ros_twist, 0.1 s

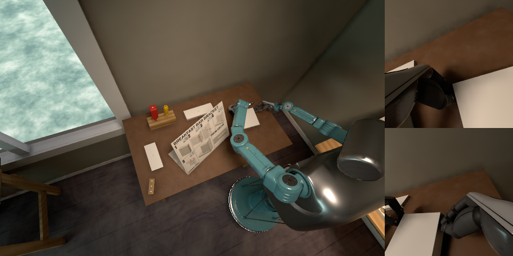R 619 -79 805, -8 86 -50, 96 -7 -27, 0, tips 14 40 124, 21 49 124, 4 49 125. L 625 90 800, -28 -30 -91, -89 -27 36, 0, tips 15 -42 123, 22 -53 126, 4 -50 124. Base. Camera 113 694 1910, 41 -21 -89, -33 -94 7

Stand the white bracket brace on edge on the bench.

right_twist: {linear: {x: -0.019, y: 0.002, z: 0.065}, angular: {x: 0.00, y: 0.00, z: 0.00}}
right_gripper: {position: 0.000}
right_thumb: {thumb_x: 0.000, thumb_y: 0.000, thumb_z: 0.000}
right_index: {index_x: 0.000, index_y: 0.000, index_z: 0.000}
right_middle: {middle_x: 0.000, middle_y: 0.000, middle_z: 0.000}
left_twist: {linear: {x: -0.021, y: 0.001, z: 0.067}, angular: {x: 0.00, y: 0.00, z: 0.00}}
left_gripper: {position: 0.000}
left_thumb: {thumb_x: 0.000, thumb_y: 0.000, thumb_z: 0.000}
left_index: {index_x: 0.000, index_y: 0.000, index_z: 0.000}
left_middle: {middle_x: 0.000, middle_y: 0.000, middle_z: 0.000}
cmd_vel: {linear: {x: 0.000, y: 0.000}, angular: {z: 0.00}}
